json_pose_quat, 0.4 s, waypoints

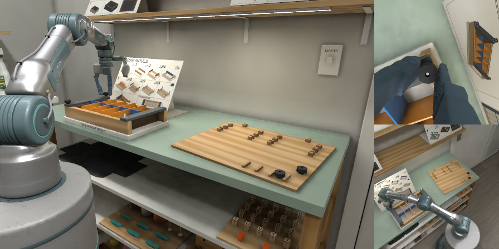R 708 246 99, 0 0 -100, 57 -82 0, 25. Base. Camera -398 -600 359, 89 34 -30, 35 -94 1
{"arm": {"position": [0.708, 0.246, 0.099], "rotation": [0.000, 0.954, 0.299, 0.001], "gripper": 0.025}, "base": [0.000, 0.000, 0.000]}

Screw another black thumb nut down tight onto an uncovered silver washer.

{"arm": {"position": [0.709, 0.246, 0.099], "rotation": [0.001, 0.952, 0.307, 0.000], "gripper": 0.038}}
